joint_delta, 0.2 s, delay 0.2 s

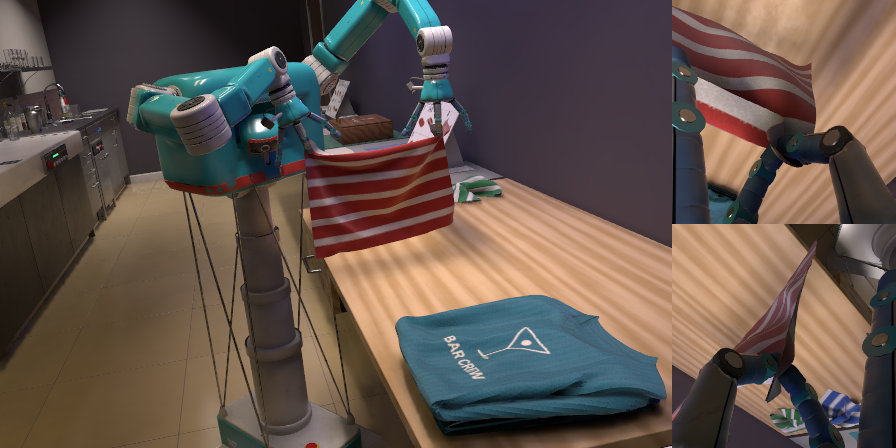R joints 80 32 -52 133 82 -98 -32, 295 -29 1121, 19 27 -94, -82 58 0, 0, tips 0 -7 120, 83 0 119, 0 3 119, -75 0 122. L joints 133 49 -141 96 -37 56 159, 476 242 1120, -1 0 -100, -61 80 0, 0, tips 0 3 118, 83 0 119, 0 -5 120, -75 0 122. Torso joints 521. Base. Camera 1358 -986 1357, -69 66 -29, 71 70 -11

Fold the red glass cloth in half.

R495500495498492503495500t500523481i502500498m500471471r500500500 L489495499496498491501500t500482485i502500498m500530471r499500500 B500500500
